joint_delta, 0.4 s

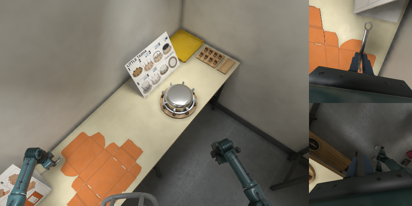R joints 65 63 -63 98 79 -95 102, 458 -356 163, 0 0 -100, -94 -35 0, 18. L joints 106 93 -115 86 90 -81 135, 343 595 141, -1 0 -100, 62 79 -1, 12. Torso joints 472. Base. Camera 125 -116 1381, 47 10 -88, 10 -99 -6

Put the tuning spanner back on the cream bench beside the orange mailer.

R500500500499500500500500 L500500500501499500501488 B485526483
